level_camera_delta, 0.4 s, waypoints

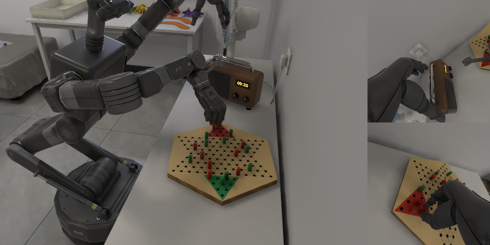R 106 569 811, 0 100 0, 65 0 -76, 1, tips 17 35 124, 17 57 125, 6 45 63, -10 43 56, -22 42 51. L 92 295 1054, 0 100 0, -96 0 29, 96, tips 15 12 123, 21 -106 124, 4 -106 125, -13 -107 122, -28 -104 102. Base. Camera 625, 0 57 82, 100 0 0

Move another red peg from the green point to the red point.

R500502499500500500499t502511497i502488496m500500500r500499499l500500500 L500500500500500500500 B500500500
